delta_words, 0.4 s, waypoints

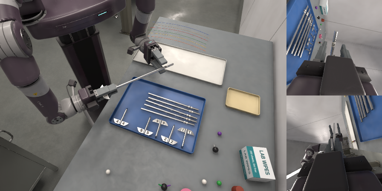R -119 548 401, 88 0 48, -4 100 6, 9. L 79 545 518, 49 3 -87, 2 -100 -3, 46. Base. Camera 717, 0 83 56, 100 0 0

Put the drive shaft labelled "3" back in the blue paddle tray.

R left 1 tipaway 0 close 9 L left 3 down 1 near 2 tipaway 2 tipleft 1 B500500500
